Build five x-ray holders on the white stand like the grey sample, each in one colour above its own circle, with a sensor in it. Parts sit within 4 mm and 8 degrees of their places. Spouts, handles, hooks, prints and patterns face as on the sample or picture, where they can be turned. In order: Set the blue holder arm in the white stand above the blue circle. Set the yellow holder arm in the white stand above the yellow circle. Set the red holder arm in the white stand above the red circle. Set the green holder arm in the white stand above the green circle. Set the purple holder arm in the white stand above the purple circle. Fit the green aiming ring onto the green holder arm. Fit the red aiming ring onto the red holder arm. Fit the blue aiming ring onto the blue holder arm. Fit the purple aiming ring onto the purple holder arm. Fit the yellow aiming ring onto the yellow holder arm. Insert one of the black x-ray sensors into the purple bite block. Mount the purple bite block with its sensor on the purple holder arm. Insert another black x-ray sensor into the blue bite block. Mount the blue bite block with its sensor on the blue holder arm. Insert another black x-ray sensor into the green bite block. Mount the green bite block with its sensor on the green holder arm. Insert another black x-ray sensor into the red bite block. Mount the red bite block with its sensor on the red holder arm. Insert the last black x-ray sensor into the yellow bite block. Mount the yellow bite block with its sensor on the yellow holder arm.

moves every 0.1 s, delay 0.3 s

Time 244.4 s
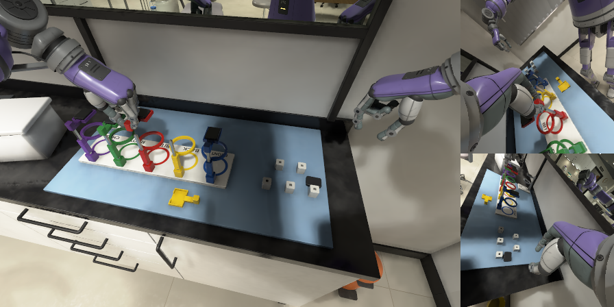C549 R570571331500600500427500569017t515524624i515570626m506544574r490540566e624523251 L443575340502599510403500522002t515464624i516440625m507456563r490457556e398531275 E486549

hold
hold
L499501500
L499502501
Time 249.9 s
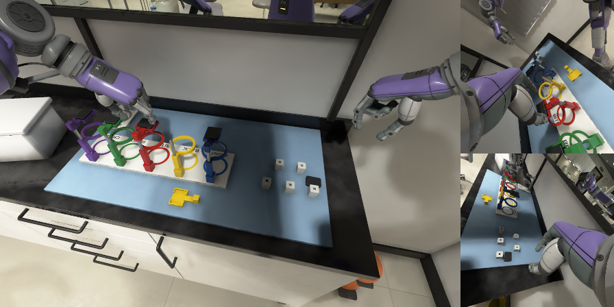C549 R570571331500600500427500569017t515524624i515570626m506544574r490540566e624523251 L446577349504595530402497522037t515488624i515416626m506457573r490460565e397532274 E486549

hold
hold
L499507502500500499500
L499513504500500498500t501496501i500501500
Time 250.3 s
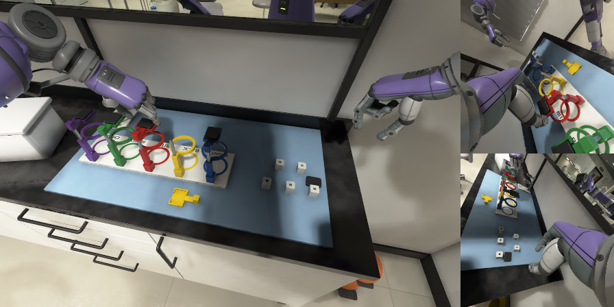C549 R570571331500600500427500569017t515524624i515570626m506544574r490540566e624523251 L446580351505594533403496525038t515490624i515417626m506457574r490460566e398534275 E486549

L499515505t501494501i500503500
L500512504t500495500
Lt500496500i500504500
L501503501t500497500i500505500
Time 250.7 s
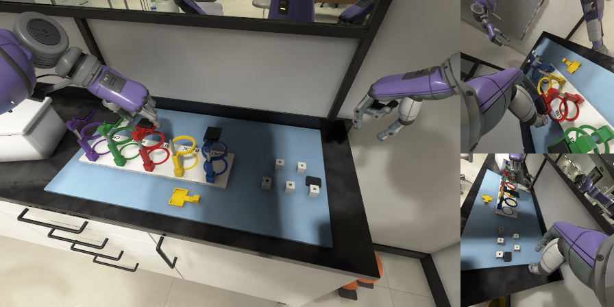C549 R570571331500600500427500569017t515524624i515570626m506544574r490540566e624523251 L446584352506594533403498525034t515487625i515418626m506457574r490460566e399536276 E486549

Lt500497500i500505500
Lt500496500i500506500
Lt500498499i500503499
Lt500493499i500507499m500500499r500500499
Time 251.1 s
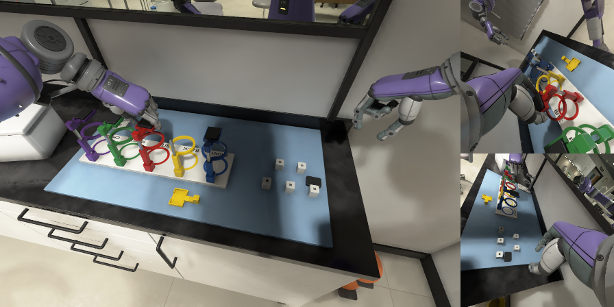C549 R570571331500600500427500569017t515524624i515570626m506544574r490540566e624523251 L446585353506594533403498525028t515483625i515423626m506457574r490460566e400537277 E486549

Lt501488498i501512498m500500497r500500497
Lt501487498i501513498
Lt500486498i501514498m500500497r500500497
L499500500500498500500m500500497r500500497
L499499500500496500500m500500497
L498498501500495499500m500500497r500500497
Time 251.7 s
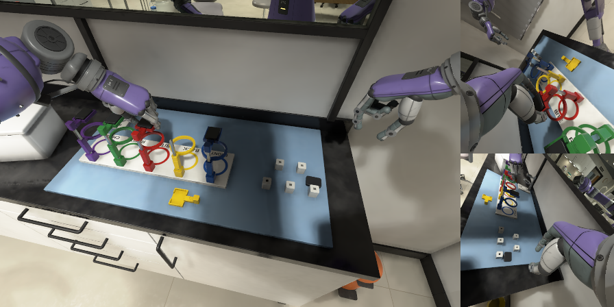C549 R570571331500600500427500569017t515524624i515570626m506544574r490540566e624523251 L446585353506594533403498525026t515482624i515425625m506457571r490459563e400537276 E486549

L499498501500496499500
Lm500500497r500499497
hold
Lm500500497r500499498
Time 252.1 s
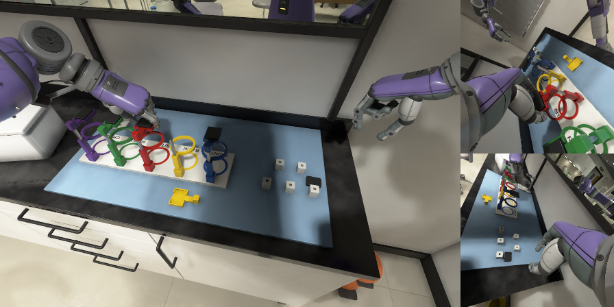C549 R570571331500600500427500569017t515524624i515570626m506544574r490540566e624523251 L445585353505594533402499519026t515481624i515425626m506457567r490459559e399537275 E486549

hold
R499501500t500497500i500503500 Lt500490498i501510498m500499499r500499499
R497506500500497500500t500491500i500508500 Lt500497500i500503500m500500501r500500501
R492514500500492500500t500488500i500511500 Lt500501500i500499500
R485527500500485500500t500491500 Lt500501500i500499500
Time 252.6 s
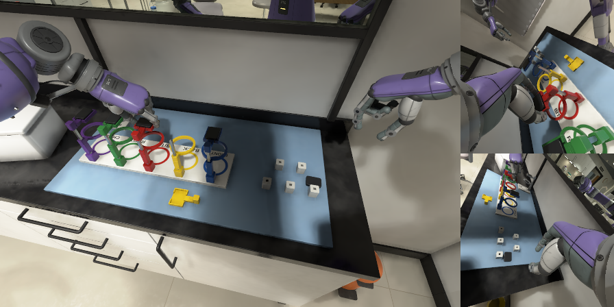C549 R570571331500600500427500569018t515524624i515570626m506544574r490540566e624523251 L445585353505594533402499519026t515482624i515425626m506456564r490458556e399537275 E486549

R479540499500479500500 L500499500t500502500i500498500
R476549499500476500500 L499494498t500502500i500498500
R476553499500476500500 L498488495500499500500t500496500i500501500m500500509r500502508
R480552499500480500500 L493479486499495501500t500494500
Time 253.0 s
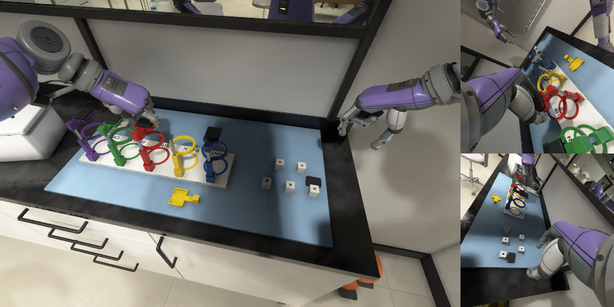C549 R565581331500600500416500554035t515513624i515581626m506544574r490540566e623525257 L445585353505594533402499519029t515484625i515423626m506457565r490458558e399537275 E486549

R485548499500485500500 L486473476497490501500i500501500r500501507e476483476
R491537499500492500500 L475474465495482500500t500495500e467481461
R496523498500497500500 L467483457494476499500t500498499i500504499e465486450
R499510499501499500500 L462489454493472498500t501494499i501509499m500500499r500500499e466490442
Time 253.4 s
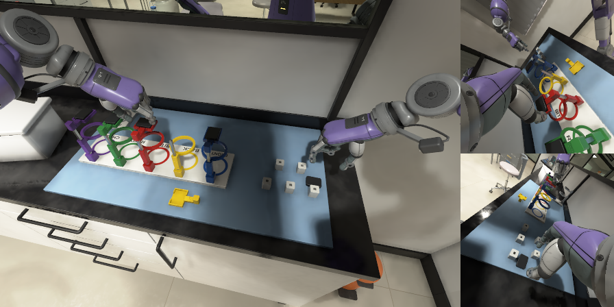C549 R556602331500600500404500527035t515512624i515581626m506544574r490540566e619532269 L442577347502595532401498512025t515479625i515423626m506457573r490460565e393533269 E486549

L461494454493470498500t500498500i500506500m500500501r500499500e472493440
L459497454492469497500i500504500m500500501r500499500e477495438
L460496456493470496500t500498500i500502500m500500501
L459500456493469496500t500501500i500501500r500501500
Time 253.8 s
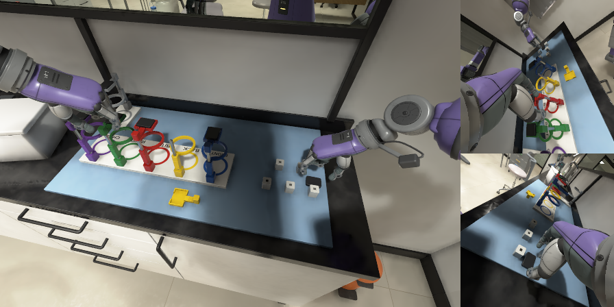C549 R555609330500600500403500524035t515512624i515581626m506544574r490540566e618534271 L427572329493597522404499474016t516475624i515429625m506457573r490460566e379528247 E486549

L459500456494469496500r500501500
L459501456494469495500
L458501456494469494500
L460501458496471494500
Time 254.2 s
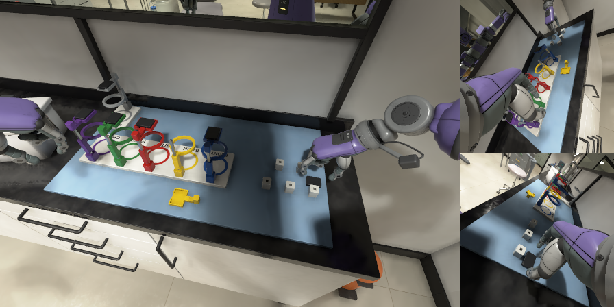C549 R555609331500600500403500524035t515512624i515581626m506544574r490540566e618534271 L411571310491599510424500435017t515475624i515430625m506457574r490460566e374527221 E486549

L463501462497474494500
L473502471497480495500
L483501481498487497500
L492500492499494499500
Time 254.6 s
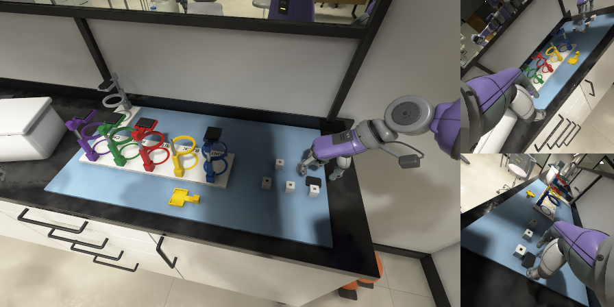C549 R555609331500600500403500524035t515512624i515581626m506544574r490540566e618534271 L395571293498600502456501410017t515476624i515430625m506457574r490460566e377527198 E486549

L497500498
hold
hold
R500509501t500503500i500497500
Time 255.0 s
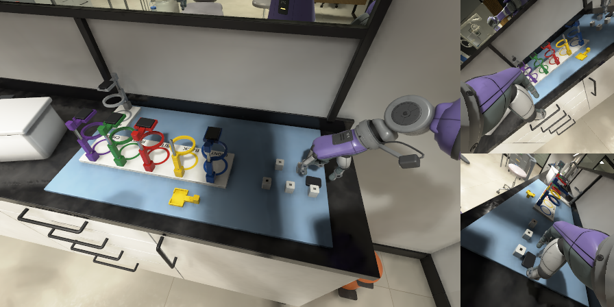C549 R555609331500600500403500524035t515512624i515581626m506544574r490540566e618534271 L390572288500600500468500405017t515476624i515430625m506457574r490460566e379527192 E486549

R500517502500500501500t500506500i500496500m500500499r500500499
R500520502t500503500i500498500m500499500r499500500
R500515501t500505500i500495500m500499500r499500500
R500509500t500504500i500495500m500500501r500500501
R500504500i500495500
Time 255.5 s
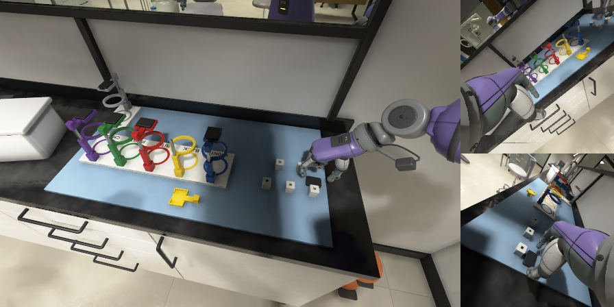C549 R555613331499600500403499524030t515516624i515578626m506544574r490540566e617536273 L390572288500600500467500405017t515476624i515430625m506457574r490460566e379527192 E486549

Rt500504500i500495500
Ri500494500
Rt500505500
Rt500505500i500493500
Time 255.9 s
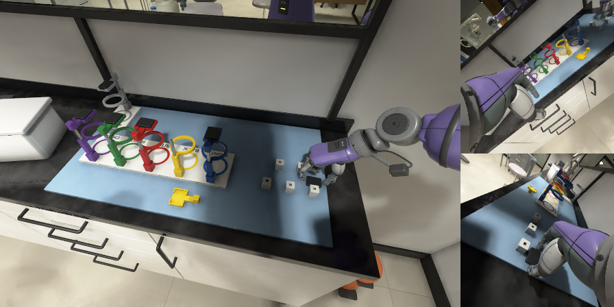C549 R555616332499600500403499524026t515518624i515574626m506543575r490540566e617536274 L390572288500600500467500405017t515476624i515430625m506457574r490460566e379527192 E486549

Rt500502499i500496499
Rt500507499i500492498m500500498r500500498
R501501500i501492498m500500497r500500497
R501494500m500500497r500500497
R499484500m500500497r500500497
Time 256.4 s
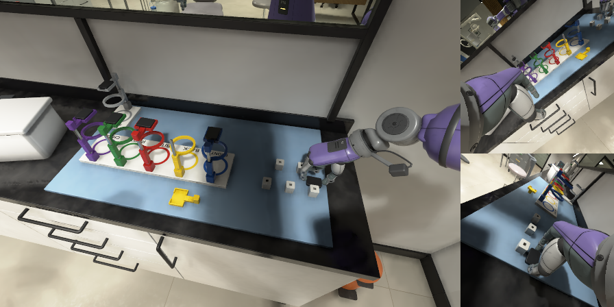C549 R555616332499600500403499524023t515519625i515572626m506543575r490540566e617536274 L390572288500600500467500405017t515476624i515430625m506457574r490460566e379527192 E486549

R495465500500502500500
R489451499499504501500m500500497r500500497
R481441498499507501500
R472440497499511502500m500500497r500501498
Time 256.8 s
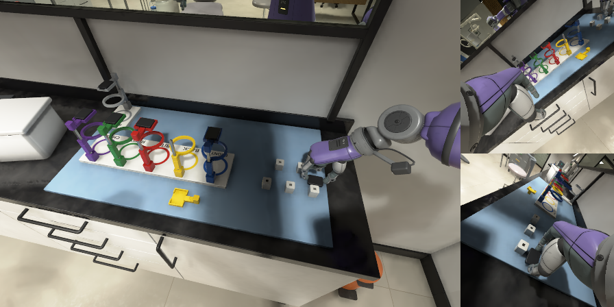C549 R555612331499600500403499524022t515520625i515571625m506544571r490540563e618534272 L390572288500600500467500405017t515476624i515430625m506457574r490460566e379527192 E486549

R464443496499515502500
R457449496498519503500
R450455495497523504500
R444463494497526505500e485501532
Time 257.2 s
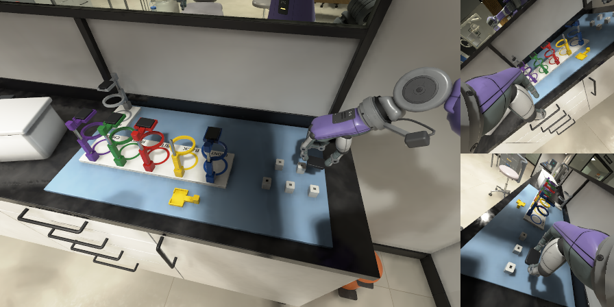C549 R546588331497600500407498536023t515520625i515571625m506544567r490541560e619530270 L390572288500600500467500405017t515476624i515430625m506457574r490460566e379527192 E486549

R440474493498529505500e476502543
R439484492498531505500 Le500503499
R435495491499533506500
R435506491500534506500
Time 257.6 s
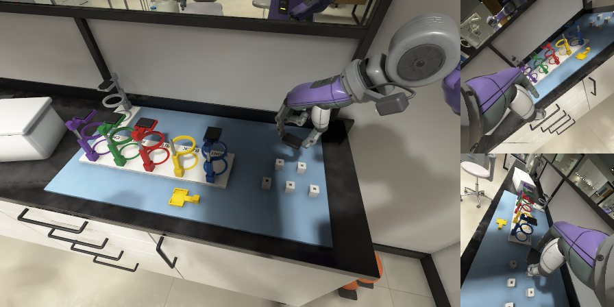C549 R525571328492600498423495564022t515520625i515571625m506544567r490541560e613531282 L390572287500600500467500405017t515476624i515430625m506457574r490460566e379527192 E486549

R437517491501534506500
R439526490501534506500e408526549
R444536489501532506500e409532532
R449545489502530505500e413538516
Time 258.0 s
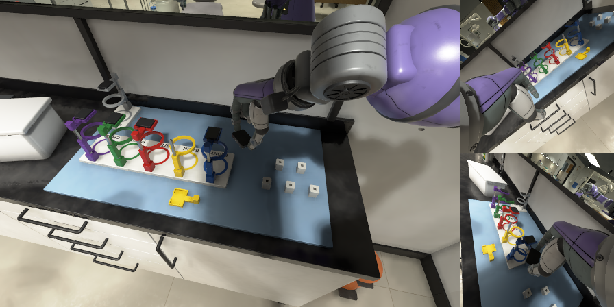C549 R502569325486599501454492589022t515520625i515571625m506544567r490541560e596534302 L390572287500600500467500405017t515476624i515430625m506457574r490460566e379528192 E486549

R457554490502526504500e427542501
R465558491502521503500e442541491
R477555494502515502500e463535487
R486552496501510501500e478530487
